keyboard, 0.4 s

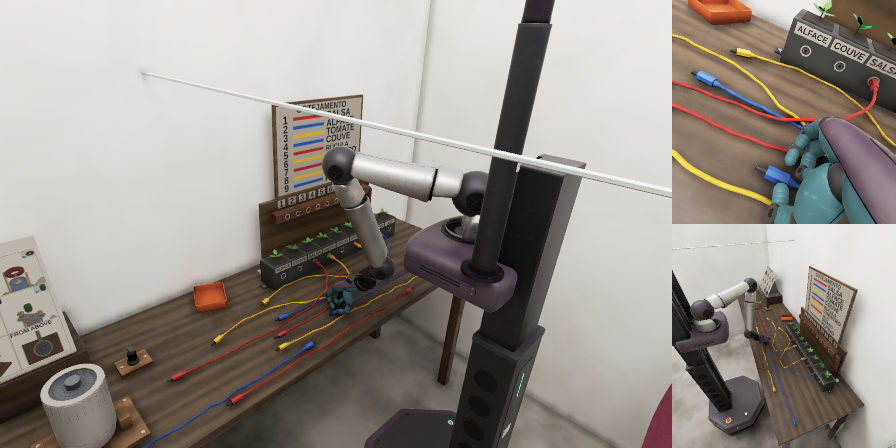R 27 829 1079, -22 95 -20, -68 0 73, 10, tips 17 29 106, 17 65 107, 6 43 74, -10 40 66, -22 39 60. Base. Camera 834, 1 43 90, 100 -3 0

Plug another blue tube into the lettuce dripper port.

> f4 x1
